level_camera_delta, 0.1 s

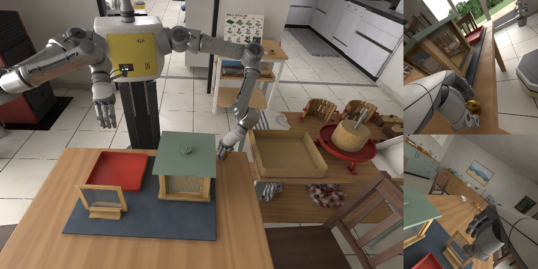R -303 533 650, 8 95 -31, 26 -32 -91, 24, tips 15 30 135, 25 71 135, 6 71 135, -11 71 131. L 168 830 802, 0 100 0, 82 0 57, 44, tips 14 -21 134, 25 -81 135, 7 -80 135, -11 -81 131. Base. Camera 859, 4 66 75, 100 -6 0

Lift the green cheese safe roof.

R500500500500500500500t500500500i500500500m500500500r500499500 L500459500498500499499t500500500i500500500m500500500r500500500
